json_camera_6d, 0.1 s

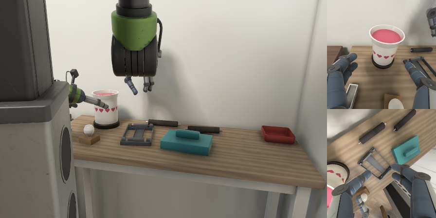R -82 -73 940, 25 97 7, 74 -14 -66, 45, tips 0 -32 146, 12 31 147, -12 31 147. L -267 -18 935, 27 25 93, 94 12 -31, 108, tips 0 63 146, 12 -62 147, -12 -62 147. Base. Camera 369, 2 -96 -29
{"right": {"position": [-0.082, -0.073, 0.940], "rotation": [0.624, -0.211, 0.753, 0.742, -0.144, -0.655], "gripper": 0.045, "thumb": [0.000, -0.032, 0.146], "index": [0.012, 0.031, 0.147], "middle": [-0.012, 0.031, 0.147]}, "left": {"position": [-0.267, -0.018, 0.935], "rotation": [0.186, -0.961, 0.203, 0.944, 0.117, -0.310], "gripper": 0.108, "thumb": [0.000, 0.063, 0.146], "index": [0.012, -0.062, 0.147], "middle": [-0.012, -0.062, 0.147]}, "base": [0.000, 0.000, 0.000]}

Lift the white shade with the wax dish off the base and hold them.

{"right": {"position": [-0.074, -0.053, 0.936], "rotation": [0.630, -0.209, 0.748, 0.737, -0.143, -0.661], "gripper": 0.046, "thumb": [0.000, -0.031, 0.146], "index": [0.012, 0.032, 0.147], "middle": [-0.012, 0.032, 0.147]}, "left": {"position": [-0.261, -0.024, 0.954], "rotation": [0.250, -0.952, 0.178, 0.889, 0.153, -0.433], "gripper": 0.108, "thumb": [0.000, 0.063, 0.146], "index": [0.012, -0.062, 0.146], "middle": [-0.012, -0.062, 0.146]}, "base": [0.000, 0.000, 0.000]}
